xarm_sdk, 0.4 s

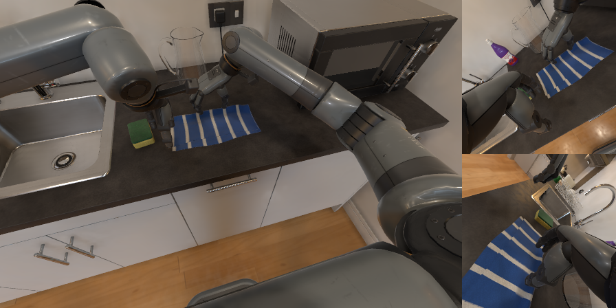R 649 -102 73, 14 1 -99, 2 100 1, 63, tips 17 5 124, 27 84 125, 6 85 125, -16 86 121. L 490 34 155, -15 0 -99, -99 0 15, 62, tips 17 -8 123, 27 -86 125, 6 -86 125, -16 -86 121. Camera 121 -20 516, 58 -16 -80, -27 -96 0
right.set_servo_cartesian([649.3, -101.7, 73.3, 179.2, 7.8, 178.5])
right.set_gripper_position(559)
right.move_thumb(16.9, 5.0, 124.1)
right.move_index(27.0, 84.1, 124.7)
right.move_middle(5.6, 85.2, 124.6)
right.move_ring(-16.1, 85.6, 121.1)
left.set_servo_cartesian([489.6, 34.1, 154.7, 171.5, 0.0, -89.8])
left.set_gripper_position(546)
left.move_thumb(16.7, -7.8, 123.2)
left.move_index(27.1, -85.8, 124.6)
left.move_middle(5.6, -86.0, 124.7)
left.move_ring(-16.1, -86.2, 120.8)

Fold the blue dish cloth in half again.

right.set_servo_cartesian([639.3, -102.4, 52.2, 180.2, 1.9, 180.0])
right.set_gripper_position(551)
right.move_thumb(16.9, 7.0, 123.1)
right.move_index(26.9, 86.1, 124.7)
right.move_middle(5.6, 86.2, 124.6)
right.move_ring(-16.3, 85.9, 121.1)
left.set_servo_cartesian([478.2, 70.9, 173.9, 169.6, 0.2, -89.8])
left.set_gripper_position(548)
left.move_thumb(16.6, -7.9, 123.2)
left.move_index(27.4, -86.4, 124.8)
left.move_middle(5.6, -85.8, 124.6)
left.move_ring(-16.2, -86.2, 120.8)
